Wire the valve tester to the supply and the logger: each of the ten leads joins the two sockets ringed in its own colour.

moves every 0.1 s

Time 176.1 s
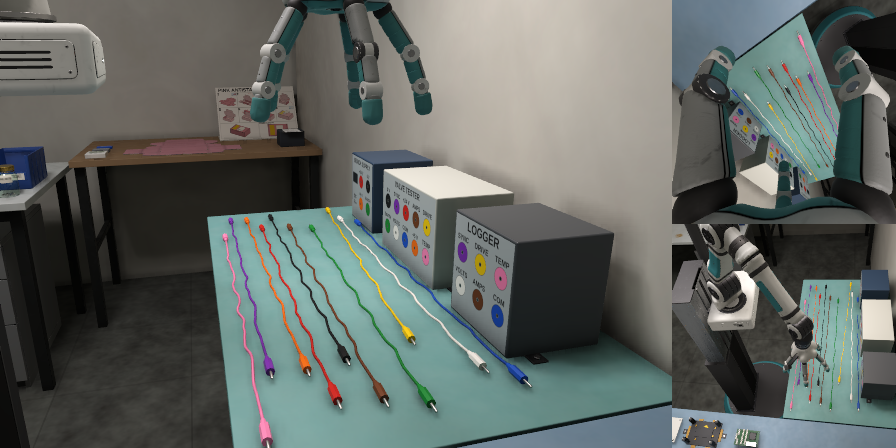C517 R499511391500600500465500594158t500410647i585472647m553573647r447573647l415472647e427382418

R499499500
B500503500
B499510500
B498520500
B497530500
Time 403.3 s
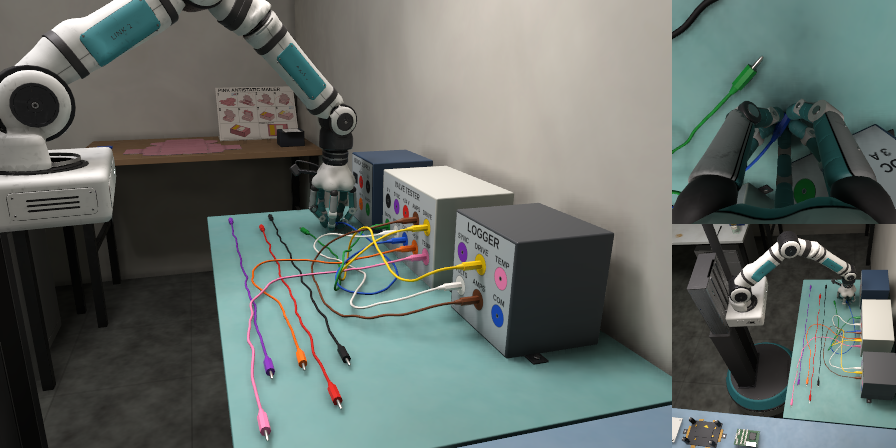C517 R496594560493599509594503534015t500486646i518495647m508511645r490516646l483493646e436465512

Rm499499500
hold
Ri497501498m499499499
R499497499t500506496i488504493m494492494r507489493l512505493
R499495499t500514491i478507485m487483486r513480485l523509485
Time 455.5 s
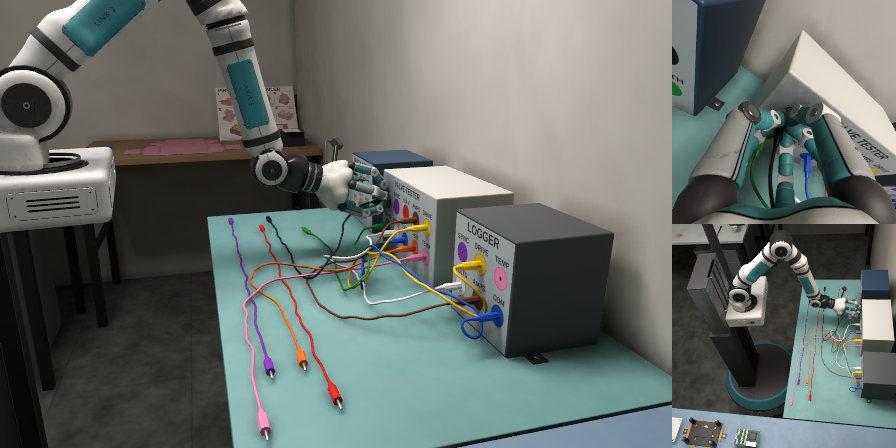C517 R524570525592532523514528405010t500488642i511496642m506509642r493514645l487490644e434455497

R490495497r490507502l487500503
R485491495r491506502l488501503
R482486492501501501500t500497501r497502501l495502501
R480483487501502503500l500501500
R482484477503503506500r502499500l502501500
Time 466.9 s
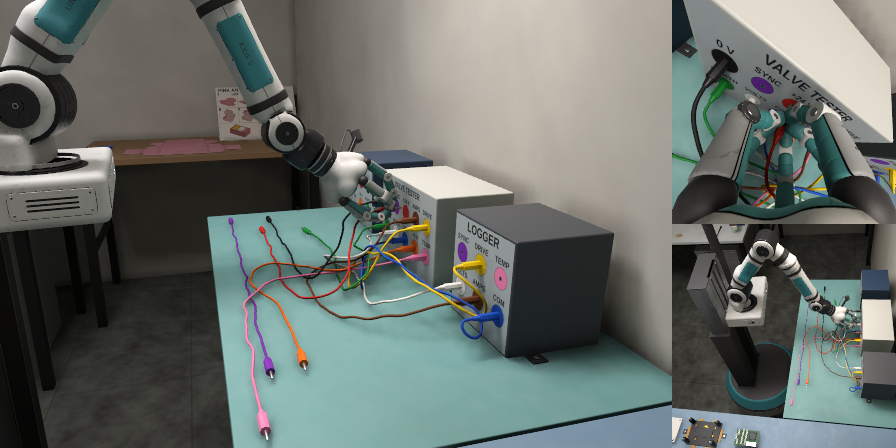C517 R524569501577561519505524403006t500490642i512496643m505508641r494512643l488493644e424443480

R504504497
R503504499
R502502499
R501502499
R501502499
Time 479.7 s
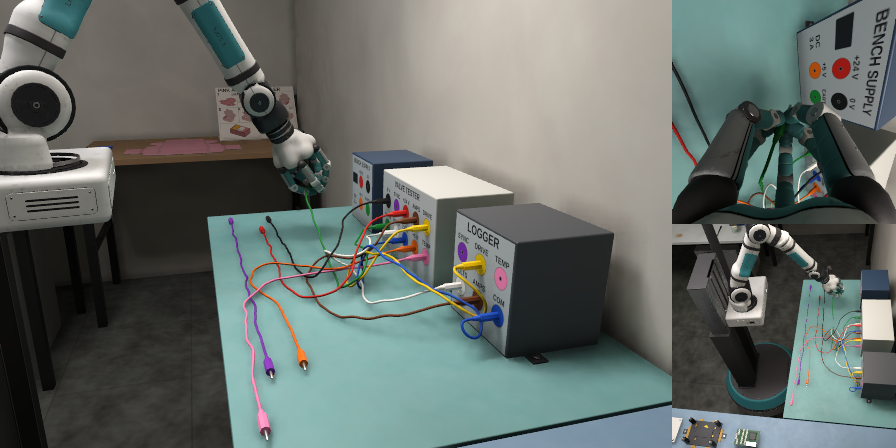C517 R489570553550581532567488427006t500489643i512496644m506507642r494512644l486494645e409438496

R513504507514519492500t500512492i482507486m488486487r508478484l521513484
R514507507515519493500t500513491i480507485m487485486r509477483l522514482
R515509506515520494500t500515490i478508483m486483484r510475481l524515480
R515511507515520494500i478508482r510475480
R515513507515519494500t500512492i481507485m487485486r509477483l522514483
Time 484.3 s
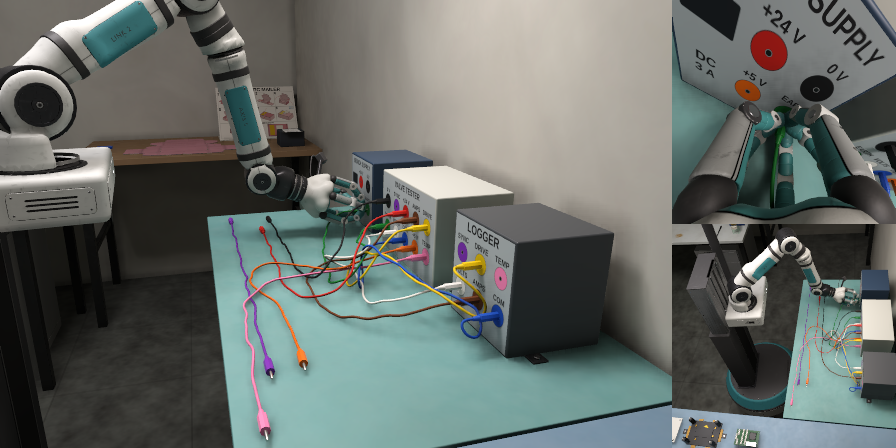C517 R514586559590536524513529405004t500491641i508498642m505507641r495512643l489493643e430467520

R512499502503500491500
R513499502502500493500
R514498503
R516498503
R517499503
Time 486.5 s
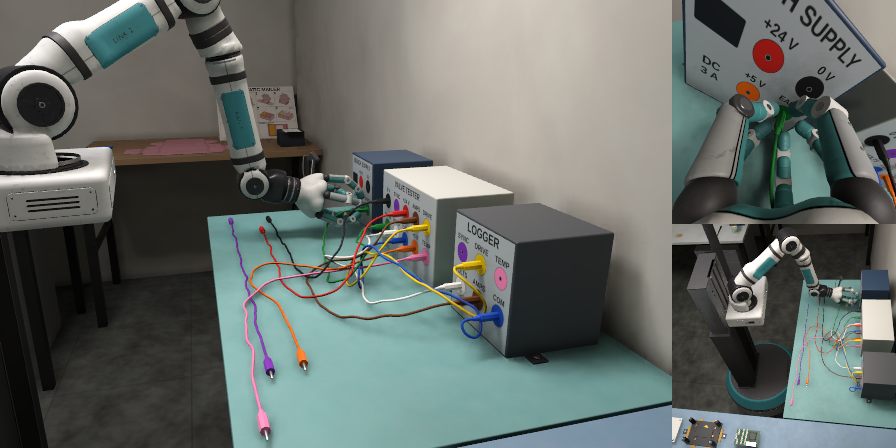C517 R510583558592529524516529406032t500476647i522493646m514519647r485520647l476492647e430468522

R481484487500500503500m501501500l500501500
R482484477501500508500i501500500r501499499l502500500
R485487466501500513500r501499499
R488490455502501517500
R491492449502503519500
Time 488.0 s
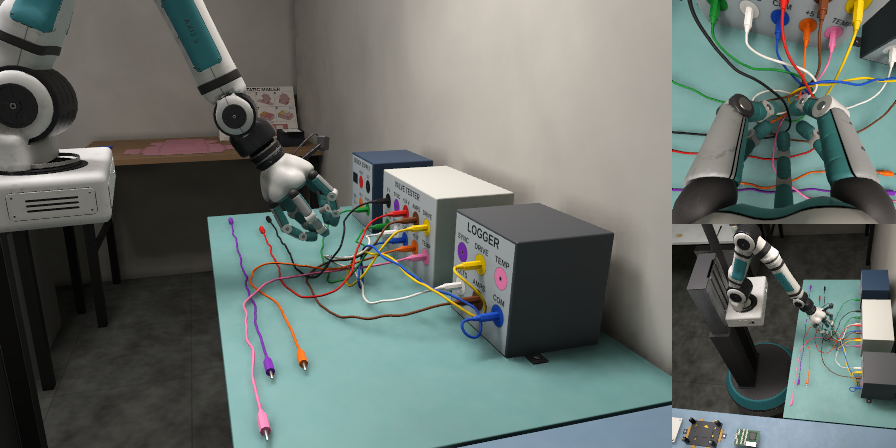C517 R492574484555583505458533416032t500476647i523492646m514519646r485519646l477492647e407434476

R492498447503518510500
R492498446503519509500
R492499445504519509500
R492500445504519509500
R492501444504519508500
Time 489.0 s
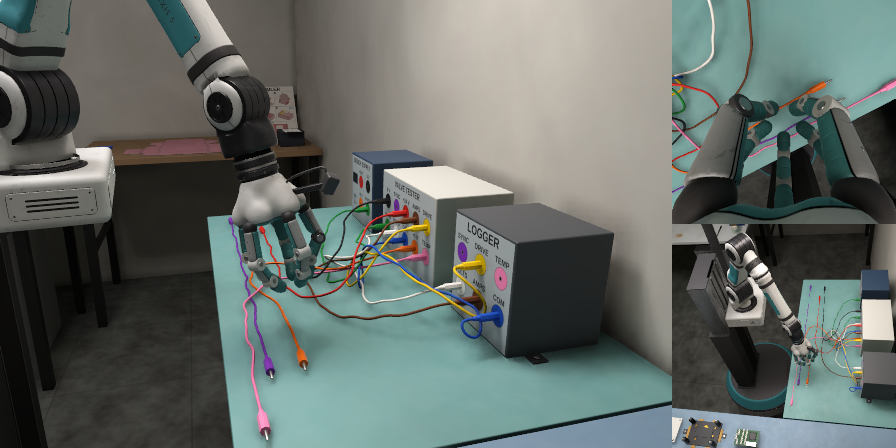C517 R482575426524597492407521469032t500476647i523492646m514519646r485519646l477492647e408435458

R493505447502515507500
R493505447501514507500
R492506448501514507500
R492507449501513507500
R492508452500512506500
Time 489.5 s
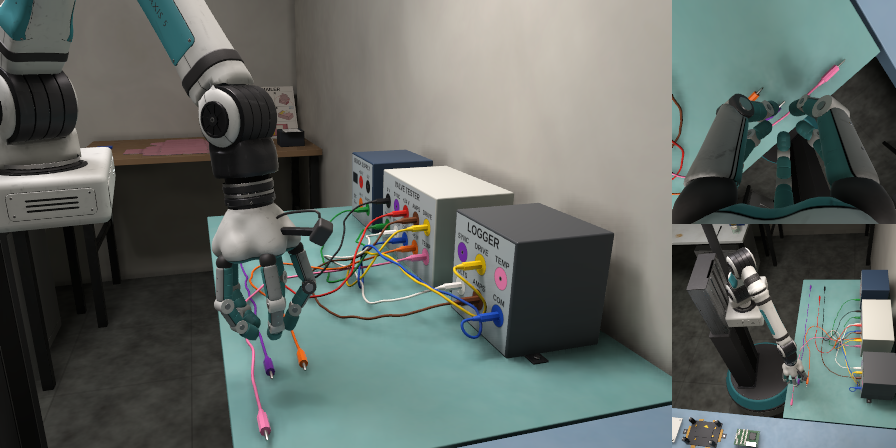C517 R477579397509599491401509495032t500476647i523492646m514519646r485519646l477492647e414441445

R493508457500511505500
R495506469500508504500
R496504481499505503500
R498501491499503501500
hold
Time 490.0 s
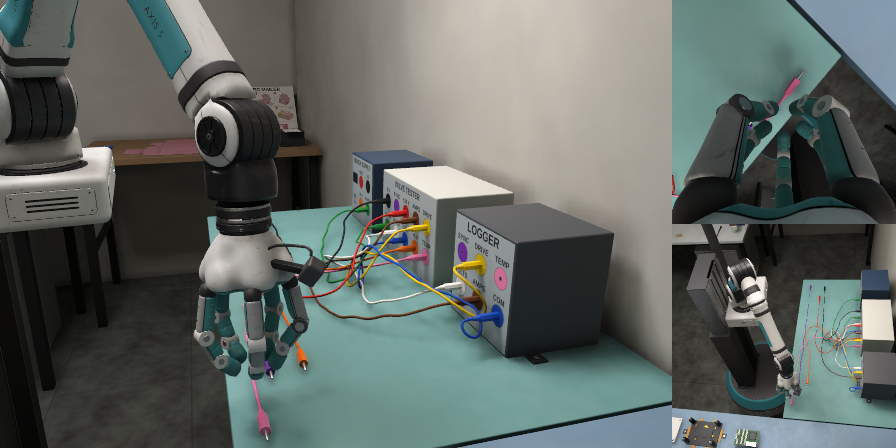C517 R475582385503600490400503506032t500476647i523492646m514519646r485519646l477492647e418447436

hold
hold
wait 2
R499499501
R499499502
R499499502
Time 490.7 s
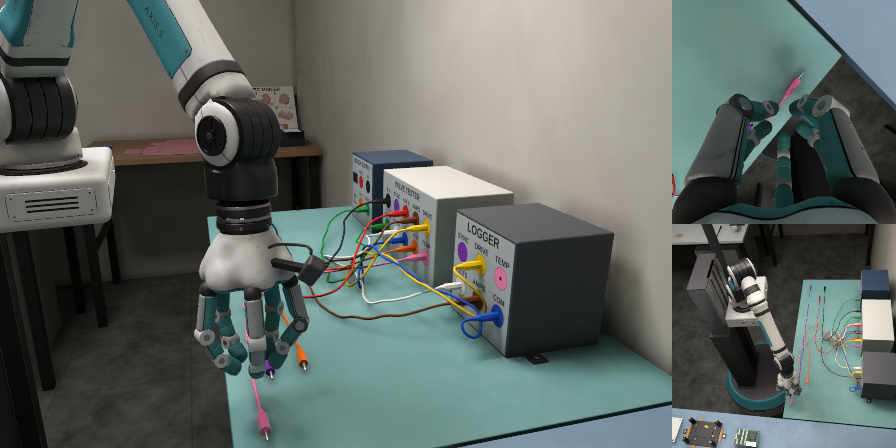C517 R475582385503599490400503506032t500476647i523492646m514519646r485519646l477492647e418447437

hold
hold
R501504497
R503510492
R505518486
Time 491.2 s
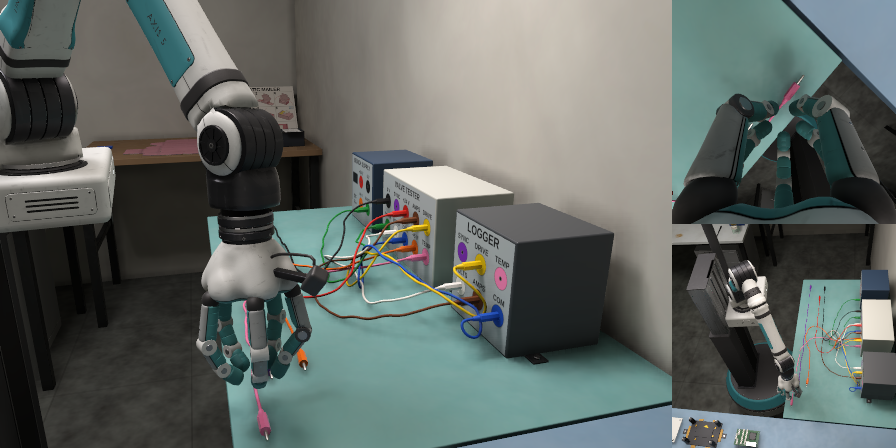C517 R476585383503599490400503506032t500476647i523492646m514519646r485519646l477492647e419448435

R506523482500499500500
R504521485
R502515490
R501510496
R500507499499500500500
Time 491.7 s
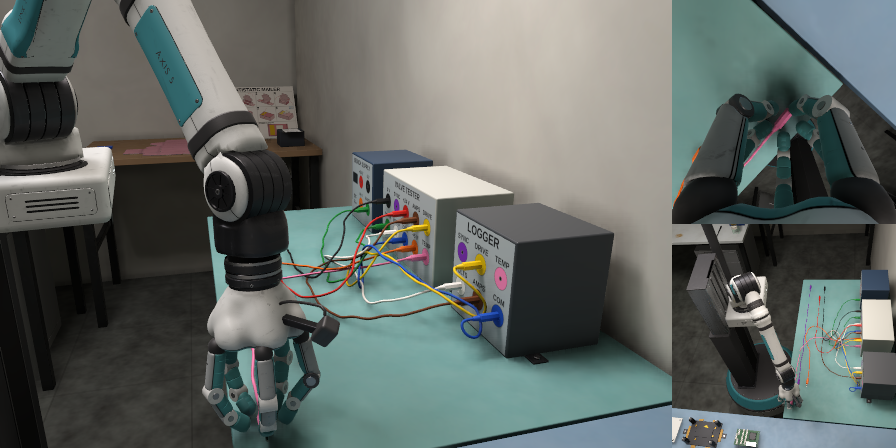C517 R478594377503600490400503505032t500476647i523492646m514519646r485519646l477492647e424456428

R500505500
R499503500t500502500i499501500m499499500r501499500l502501500
R499501500t500505500i496502500m497496500r503496500l505502500
R499501499t500505500
R499501498t500505500i496501500m497496500r503496500l506502500
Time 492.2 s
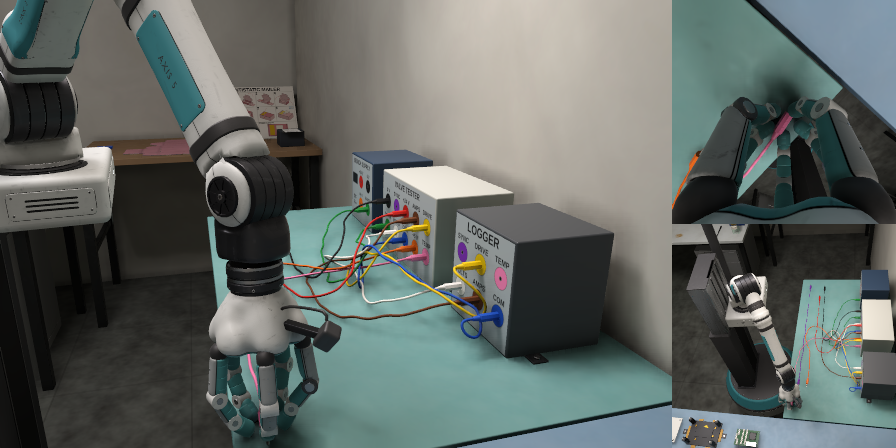C517 R479595376503599490400503505025t500481647i520494646m512516647r487517647l480494647e425458428

R499500498t500505500i495501500m497496500r501500500l501500499
Rt500503500l501500499
Rt500501499i498501499m499498499r502496498l505502498
R499498501t500501499i499501499m499499499r503495498l506502498
R499496501m499499499
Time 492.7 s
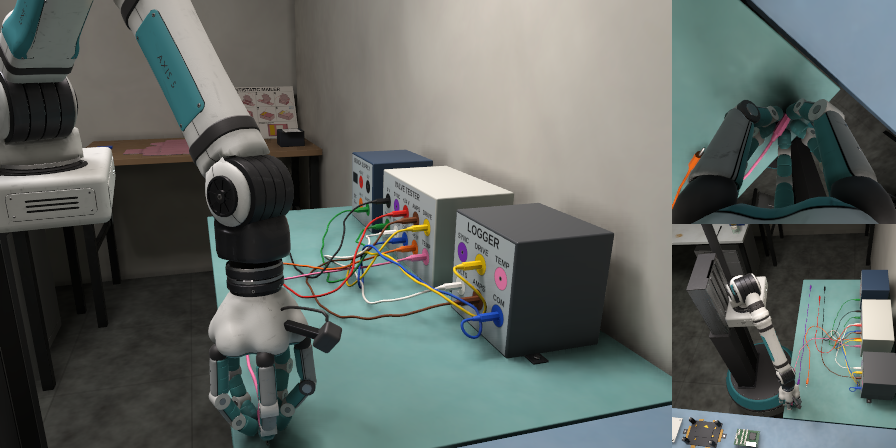C517 R479595375502599490400503505018t500484646i518494646m509513646r489516647l483493647e425458428

R499496501
hold
hold
hold
R499496500t500505497i490503494m495494495r506490494l510505494
R499493501t500513492i479506487m489485488r512481487l521509486
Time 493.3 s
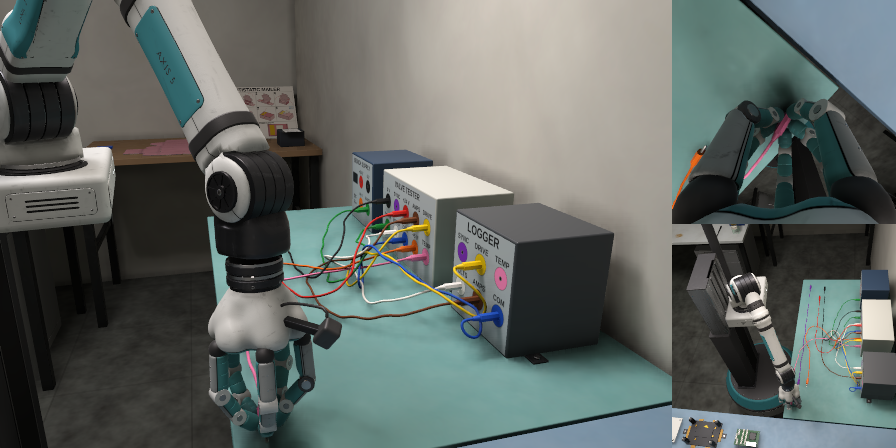C517 R478593375502599490400503505012t500488644i517495646m507510644r492515646l485493646e425457428

R498487504t500519487i470509478m484478480r517474478l530512477
R497482509t500517488i476508482r514475479l527513478
R495480517i477508483r513476480
R494481522
R495488516i478508483
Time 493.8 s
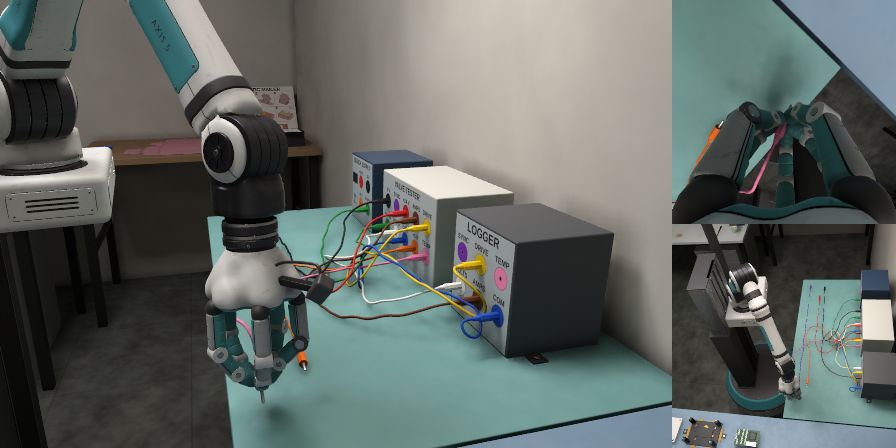C517 R477585383503599489400503505007t500490643i512496644m506508642r494513644l488493644e420450434

Rr512476481
R499500501
hold
Rr511475481l525514479
R500497502499499500500
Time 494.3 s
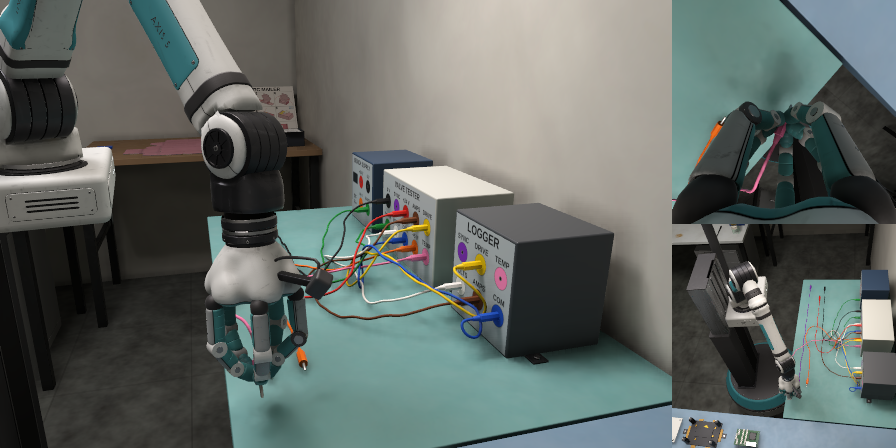C517 R477585383502599490400503505007t500490643i512496644m506508642r494513644l488493644e420449435

R504493504498496499500
R509487507495491498500
R515481510491486497500
R519477514488481495500
R522476516488479495500
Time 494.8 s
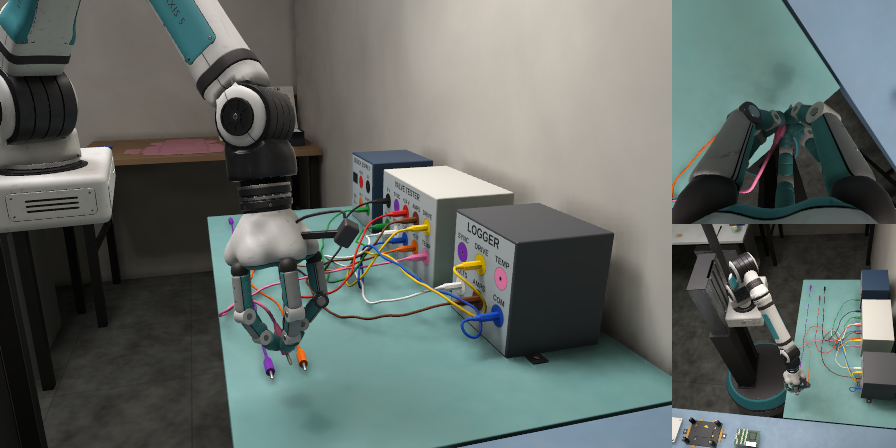C517 R484576388512597477402507480007t500490643i512496644m506508642r494513644l488493644e418444442

R523477517488478494500t500515490l525515479
R525479517488477493500m485482482r510474480
R527481519489478491500
R531483521492480487500
R536485523495482484500
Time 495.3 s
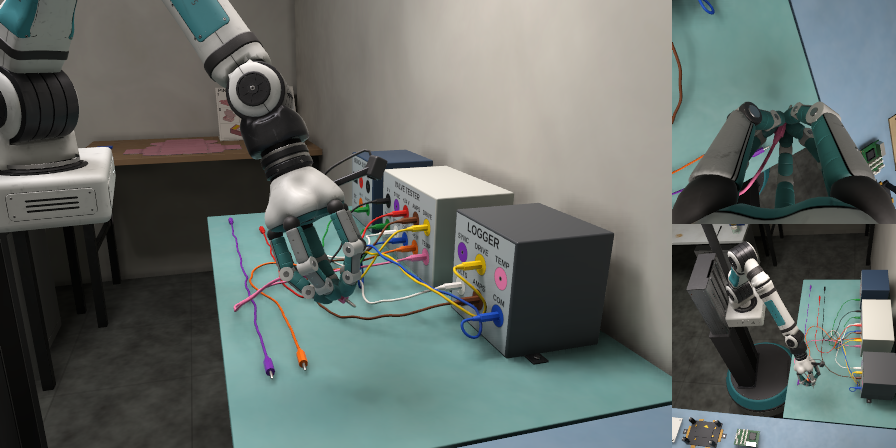C517 R501565398540586469420516442007t500490643i512496644m506508642r494513644l488493644e413439451

R540489525497484481500i479508483l525516478
R543494525498484480500
R542499525499483481500
R540503523499481483500
R536506518497479486500
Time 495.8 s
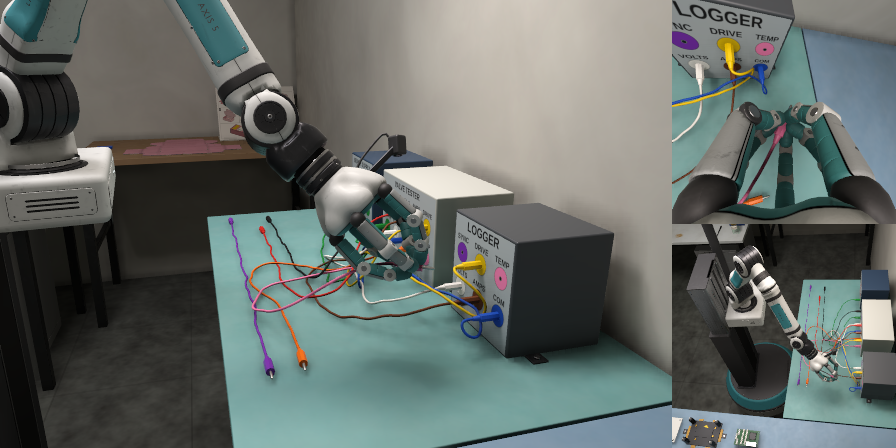C517 R525563412573566485452534419007t500490643i512496644m506508642r494513644l488493644e419442450

R532507514495477488500i479508484r509473480l526517478
R528508512494476490500
R526509510494476491500
R524510509494477492500
R519508507496481493500
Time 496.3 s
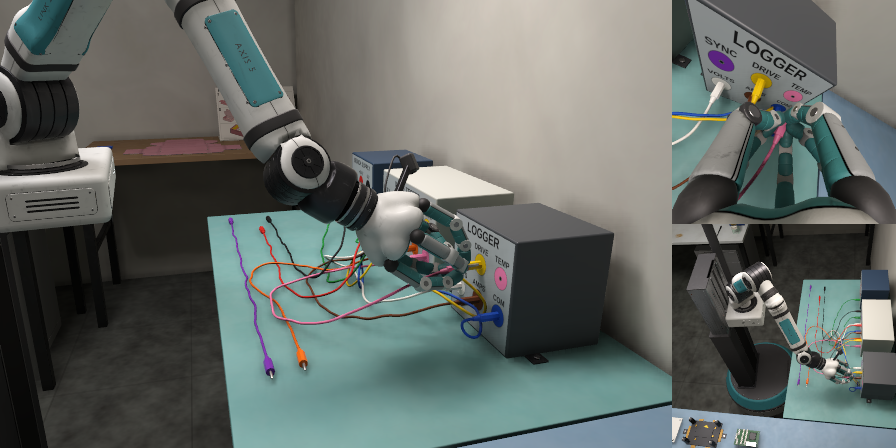C517 R540568419584553513497529404007t500490643i512496644m506508642r494513644l488493644e431454442

R513505504497487495500
R507503502498492497500
Ri480508484r509472479l526518476
hold
Rl525518477
hold
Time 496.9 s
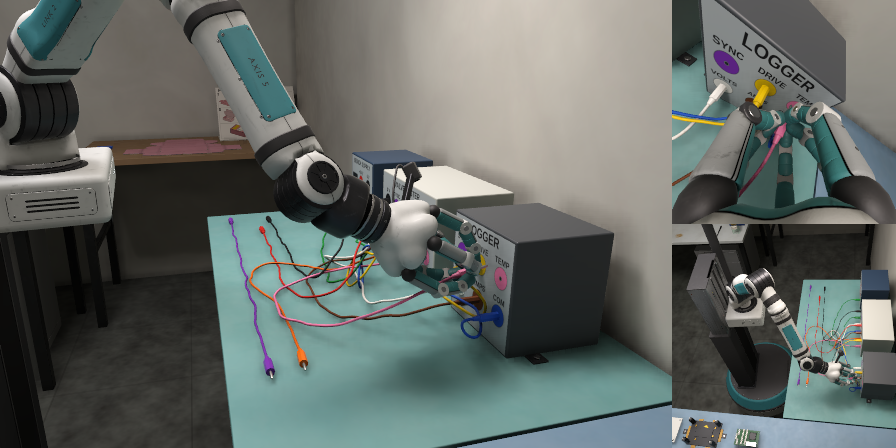C517 R543569420584550520507527404007t500490643i512496644m506508642r494513644l488494644e434459439

hold
R502498499497500504500
R504498497494500510500
R506497495493500512500
R505497495494500511500i481508485r508471478
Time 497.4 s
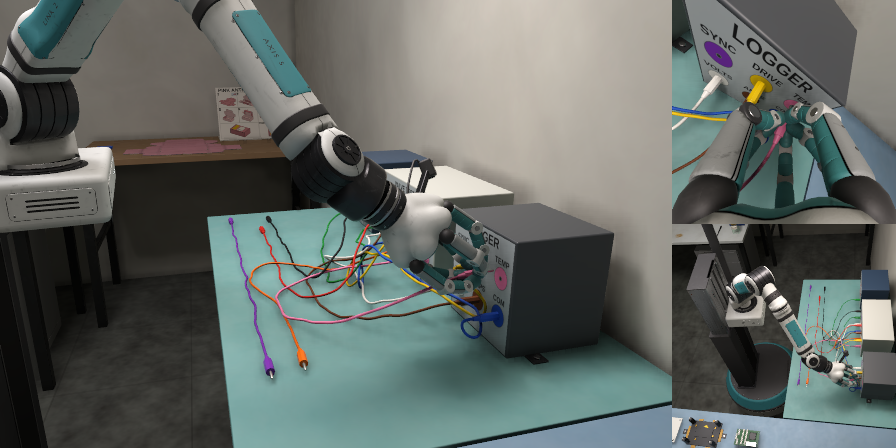C517 R546569418576563516505520402007t500490643i512496644m506508642r494513644l488494644e434458441

R505500496496500507500
R504503498
R503504500
R502502499r508472479
R501501499
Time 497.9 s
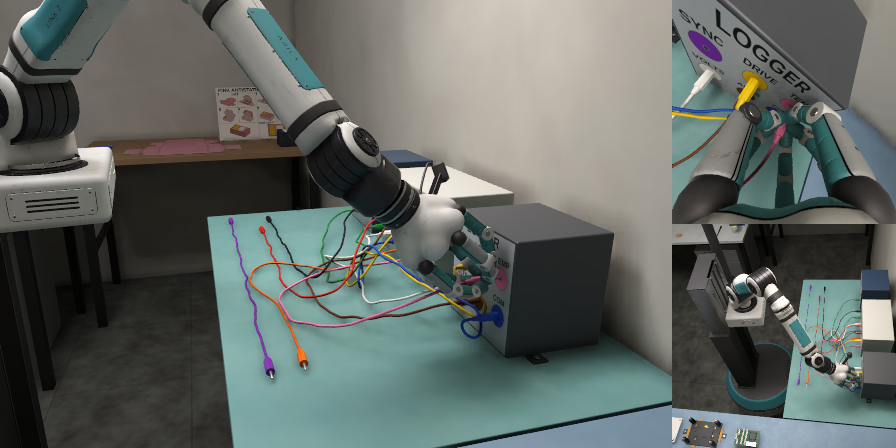C517 R548571417573566515504518402007t500490643i512496644m506508642r494513644l488494644e436459441

R501501500
R501499501
R502498502
R503498502i482508486m486482483r508471479l525519477
R502498501
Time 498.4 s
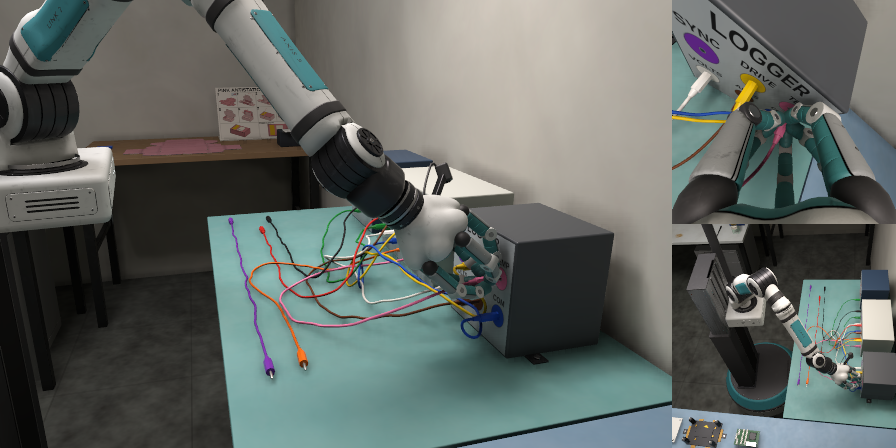C517 R549571417573566515504518402007t500490643i512496644m506508642r494513644l488494644e436460441

hold
hold
R499500501502499493500t500521484i474510478m481476474r514465468l534522464
R498500501504499486500t500522482i472511475m480474471r515463465l535522461
R497500500504499483500m480474470r515463464l535522460
R497499500504499482500l535522461
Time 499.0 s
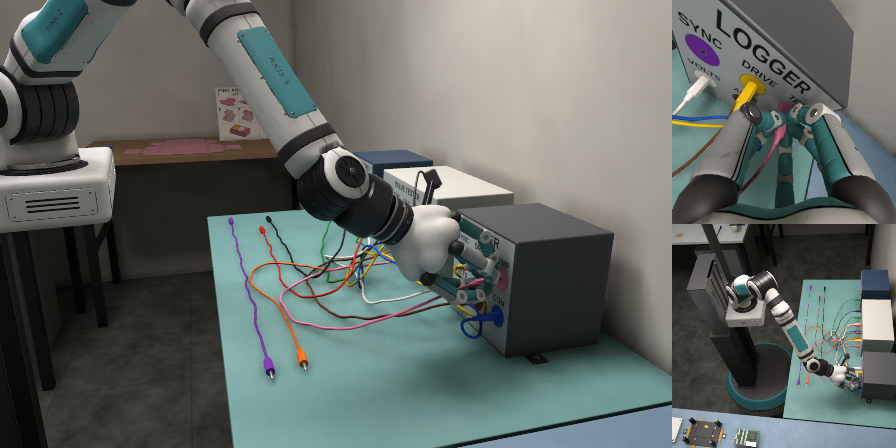C517 R549572417583554518508521403006t500491642i511497644m505509642r494513644l488494644e437462438

R497498500504499482500i472510474m481473470l533522463
R498497500504499482500
R498497500505499482500r514464466l534522462
R499499500504499484500t500520484i470508471m482473471r515463464l533522464
R500497500501499495500
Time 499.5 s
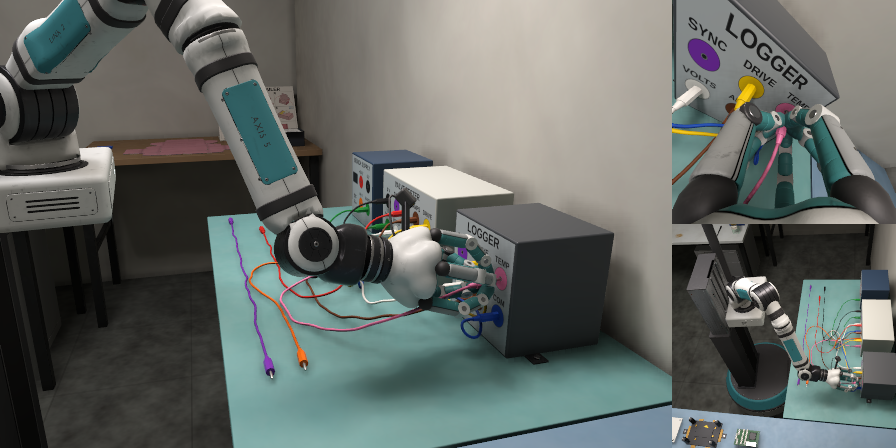C517 R549572417594525522516525404005t500492642i508499641m505509642r494512644l489494643e441472432

R502495501498500507500r515464466l533522465
R504494502497501512500i471508472r514465467
R505495502497501511500r515464465
R505497502499500504500
R505499502501500497500
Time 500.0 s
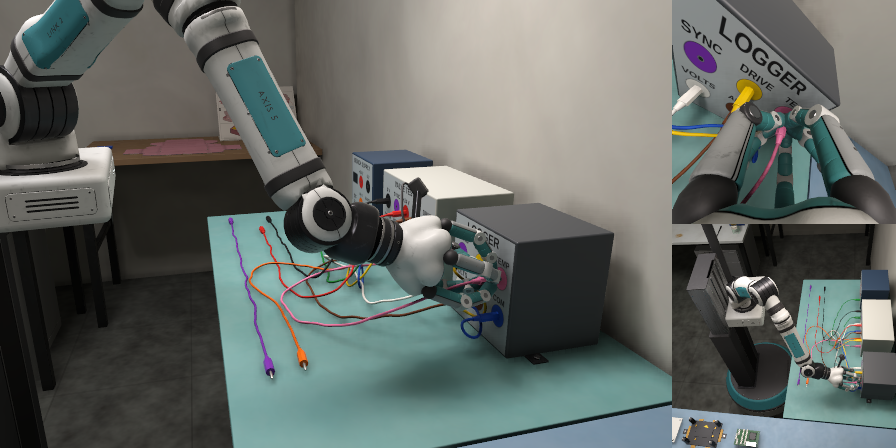C517 R550571417590538521512523404005t500492642i508499641m504509642r493512644l489494643e439467435

R508500502502500492500t500522483m482472470r520469467l535514467
R510499503502499491500
R510499503501500493500
R509498503
R512498504500500499500
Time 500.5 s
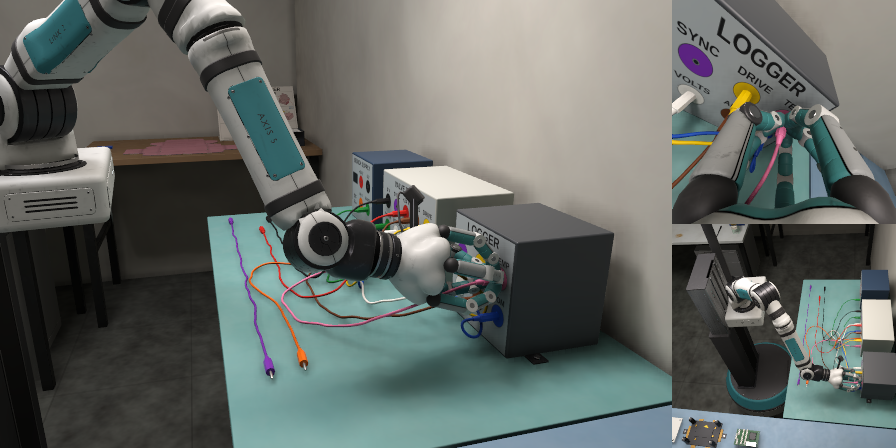C517 R551572418594528522515524404005t500492642i508499641m504508642r494512643l490492643e441471434

R515498504
hold
hold
R507499502
R500498500
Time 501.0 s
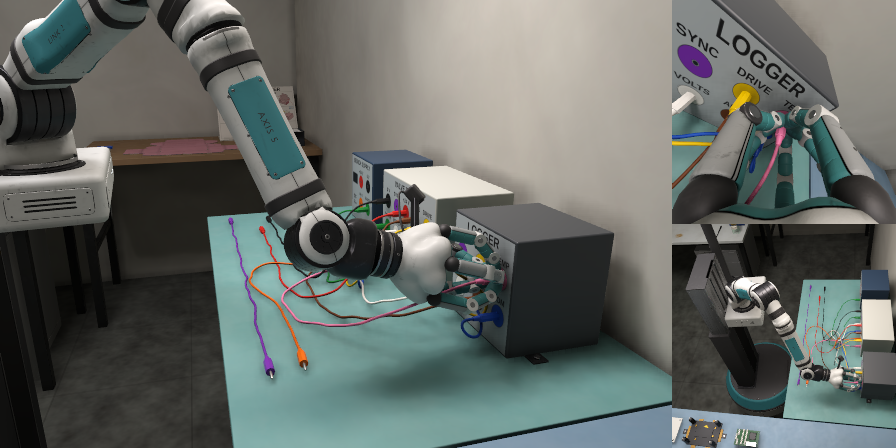C517 R551571418593528522515525404005t500492641i507499641m504508642r494512643l490492643e441471434

R498499500
R498499500
hold
hold
Rt500519485i475507476m484475474r518471472l531515471
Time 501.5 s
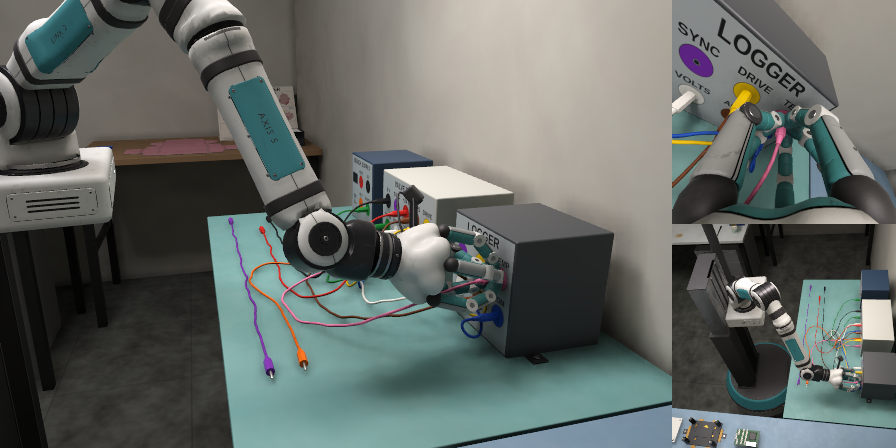C517 R551571418593528522515524404005t500491642i507499641m504508642r494512643l490492643e441471434

R498499501500500501500t500506495i489503491m493488490r509484488l516510487
R497498500t500491503i508497503m505504502r497501500l496502500
R494497499t500485505i515494505m510511505r492507503l488499503
R489494498m509511505r491508503l487500503
R484490497i509497503m506508503r492507503l488501502
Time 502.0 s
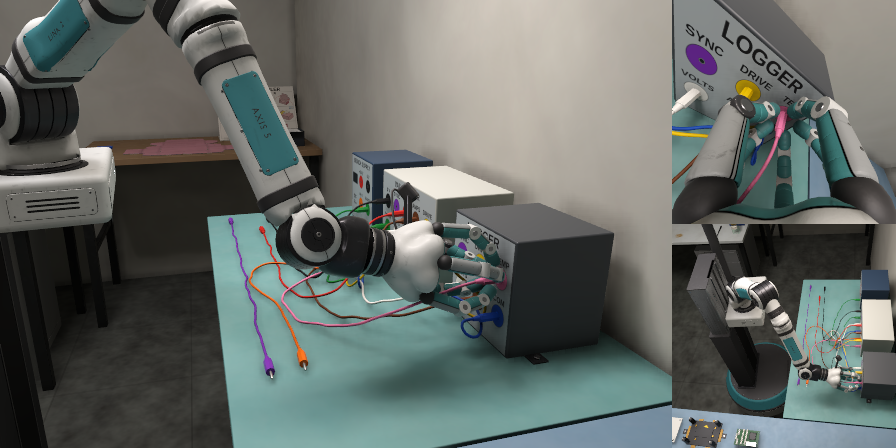C517 R548570417593529522515525404029t500477646i521493646m513518646r487518646l478492646e440469433

R480486496501502500500r497503501l495501501
R476486496502503502500r500500501l500501500
R474488497503507506500r501499500l502500500
R473493498505511509500
R471499500508515512500
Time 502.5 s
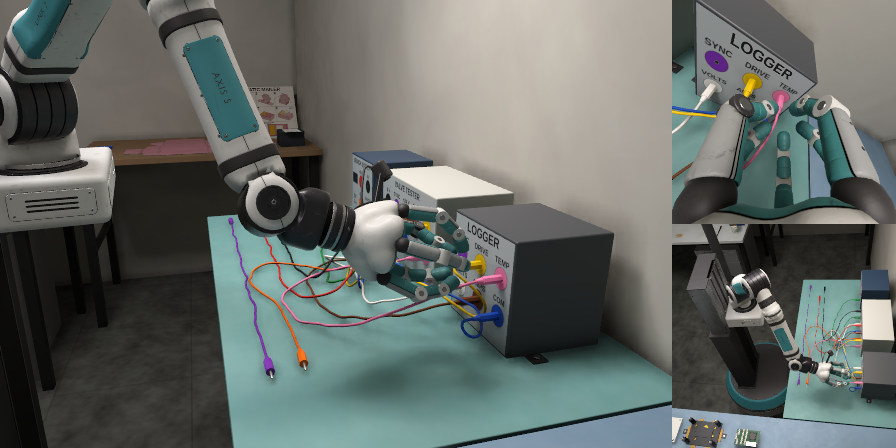C517 R535565414592537512499532405032t500476647i523493646m514519646r485520647l477493647e431458436

R471503501509517514500
R471504501509518514500
R472505501510519514500
R472505502510520514500
R473505503510519513500
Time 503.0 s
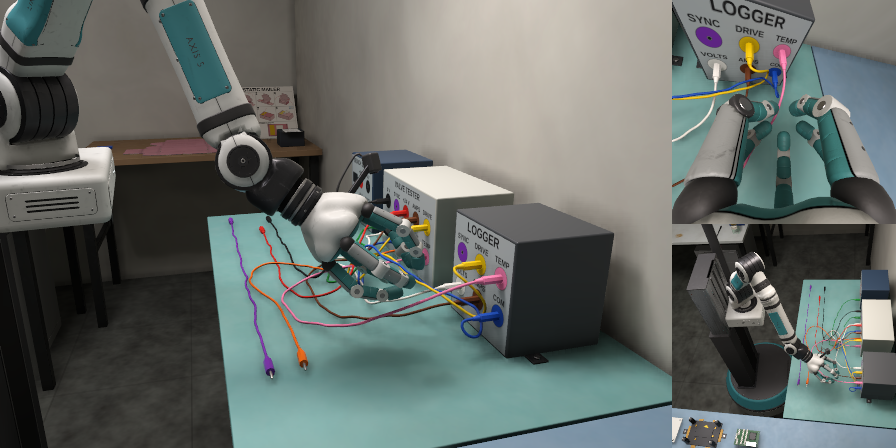C517 R519569414580560490458543420032t500476647i523493646m514519646r485520647l477493647e423446446

R473506503510519513500
R474507503510519514500
R473508504510518515500
R471509504509516517500
R470509503508515519500
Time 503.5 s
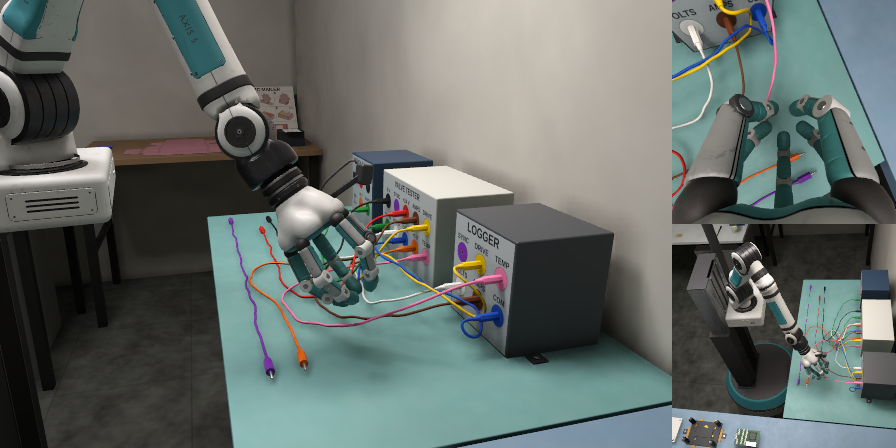C517 R504574416554582480424538447032t500476647i523493646m514519646r485520647l477493647e417440452

R471509504506514520500
R473509504506515519500
R476508503507516518500
R479508503508518516500
R482507502508519513500
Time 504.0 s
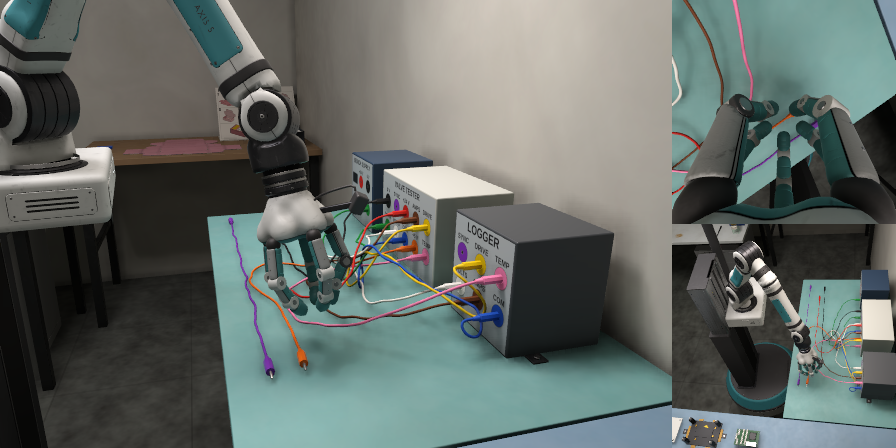C517 R490580418518597481403514478032t500476647i523493646m514519646r485520647l477493647e417440454

R484505501508520510500
R487504500508518508500
R490503500506513506500
R494501500504508504500
R497500500502504502500
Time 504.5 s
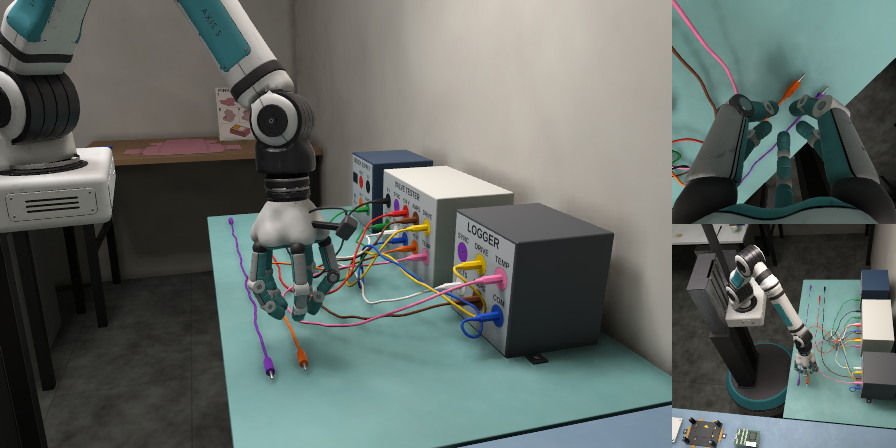C517 R484582419503599489400504504032t500476647i523493646m514519646r485520647l477493647e420443452

R499499500
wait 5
R498500499
hold
hold
hold
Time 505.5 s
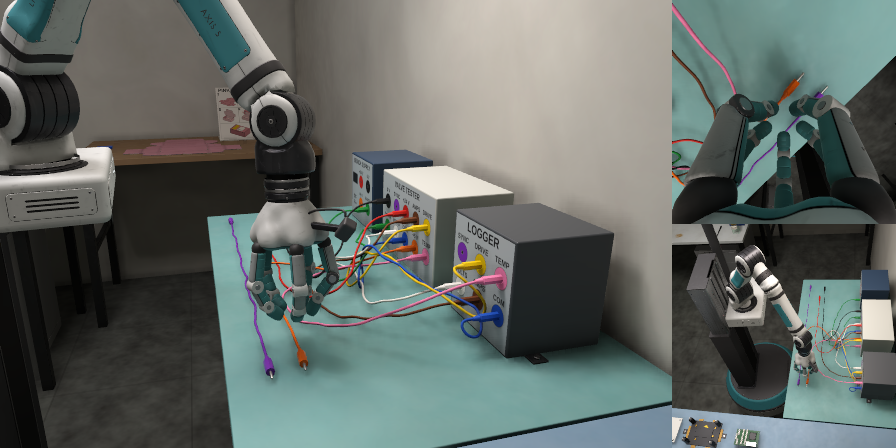C517 R484582418503599490400503505032t500476647i523493646m514519646r485520647l477493647e421443452

R501504496500501500500
R503510492500502500500
R505517486500504500500
R505522482500505500500
R504520485
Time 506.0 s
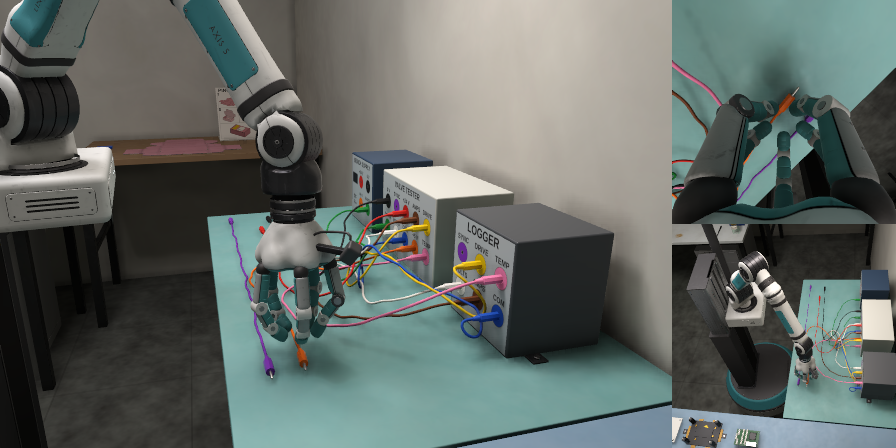C517 R486589413502599490401503510032t500476647i523493646m514519646r485520647l477493647e426448447

R502515491500502499500
R500510496
R500507499
R500505500
R499503500t500502500i499500500m499499500r502498500l502500500
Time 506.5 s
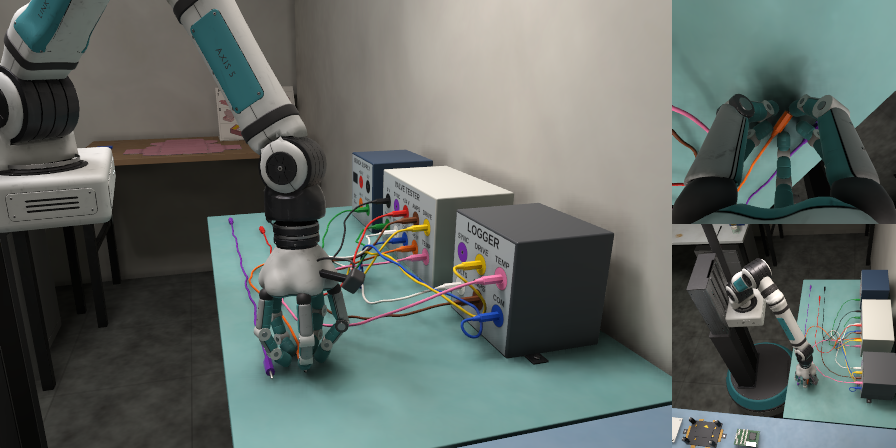C517 R487595410502599490401504512032t500476647i523493646m514519646r485520647l477493647e430452444

R499501499t500506500i496501500m497496500r504496500l505501500
R499500497
R500500496t500506500i496502500m497496500r504496500l505502500
R500500497i496502500m497496500r501499500l503501500
Ri496502500r500500499l500501499
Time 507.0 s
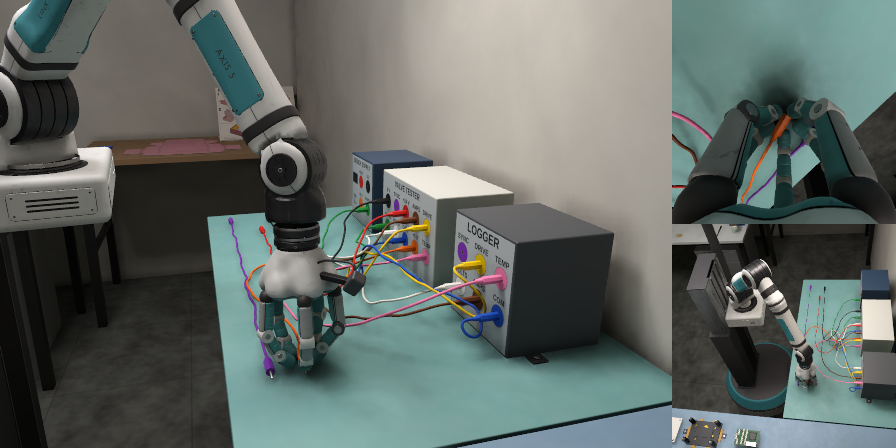C517 R487595409502599490401504512021t500483647i518494646m511515647r488517647l481493647e430452444

R499500499t500502499i499501499m499498499r503496498l504502498
R499497500t500502499i498500499
R498495501i499500499m499499499
Rt500501499
R499498500
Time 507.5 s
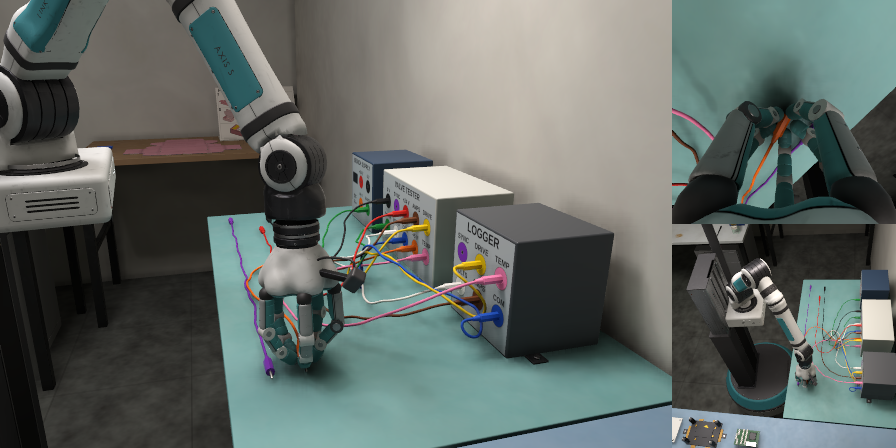C517 R487594409502599490401504512016t500486646i517494646m509513646r490515647l483494646e429452444

hold
hold
R499496500t500502499i496501498m499498498r503494497l505503497
R499493501t500509495i486505492m493490492r509486491l515506491
R498488504t500517489i476508483m486481484r515477482l525509482
